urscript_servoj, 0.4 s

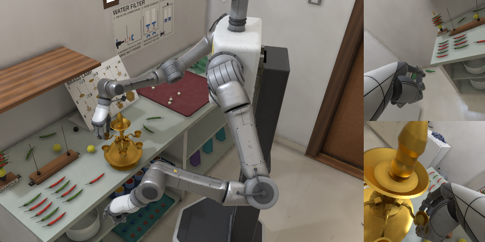R joints 42 11 -46 79 54 -69 -28, 617 56 144, -4 -7 -100, 17 98 -7, 29, tips 15 29 134, 26 74 135, 6 73 135, -11 47 60. L joints -31 39 20 126 39 -63 12, 344 563 204, 0 0 -100, -99 -17 0, 0, tips 27 -85 102, 31 -119 131, 6 -43 70, -11 -41 64. Torso joints 915. Base. Camera 26 1246 1189, 14 -79 -60, -98 -20 2
servoj([0.7297, 0.1997, -0.7972, 1.3711, 0.9495, -1.2008, -0.4969]) # right
rq_move(184) # right
set_thumb([0.015, 0.029, 0.134]) # right
set_index([0.026, 0.074, 0.135]) # right
set_middle([0.006, 0.073, 0.135]) # right
set_ring([-0.011, 0.047, 0.060]) # right
servoj([-0.5444, 0.6780, 0.3414, 2.2029, 0.6733, -1.0972, 0.2087]) # left
rq_move(255) # left
set_thumb([0.027, -0.085, 0.102]) # left
set_index([0.031, -0.119, 0.131]) # left
set_middle([0.006, -0.043, 0.070]) # left
set_ring([-0.011, -0.041, 0.064]) # left
set_torso([0.915])
set_base([0.000, 0.000, 0.0000])

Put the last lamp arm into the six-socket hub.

servoj([0.7286, 0.2002, -0.7970, 1.3717, 0.9491, -1.1999, -0.4969]) # right
rq_move(179) # right
set_thumb([0.015, 0.027, 0.134]) # right
set_index([0.026, 0.075, 0.135]) # right
set_middle([0.006, 0.075, 0.135]) # right
set_thumb([0.027, -0.085, 0.103]) # left
set_index([0.031, -0.118, 0.131]) # left
set_middle([0.006, -0.043, 0.069]) # left
set_ring([-0.011, -0.041, 0.065]) # left
set_base([0.000, 0.000, 0.0002])
